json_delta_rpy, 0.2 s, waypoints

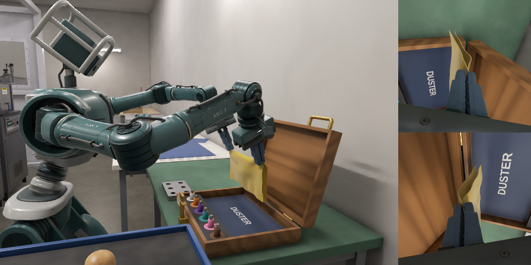R 602 -287 194, 33 30 -90, -88 -25 -40, 2. L 577 -70 186, 38 -21 -90, 92 -3 39, 2. Base. Camera 307 -991 387, 17 97 -15, 99 -17 1

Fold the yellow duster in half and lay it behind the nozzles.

{"right": {"position": {"x": 13.6, "y": -40.3, "z": -1.1}, "rotation": {"roll": -0.4, "pitch": -1.5, "yaw": 0.0}, "grip": 0.03}, "left": {"position": {"x": 14.6, "y": -40.4, "z": -1.1}, "rotation": {"roll": 0.0, "pitch": -1.4, "yaw": 0.1}, "grip": 0.03}}
